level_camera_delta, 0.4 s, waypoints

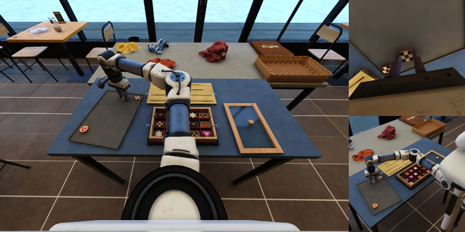R -296 503 545, 0 100 0, -91 0 42, 31. Base. Head 0 52. Camera 511, 0 78 62, 100 0 0

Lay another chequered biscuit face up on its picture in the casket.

R501479500500500500497 B500500500
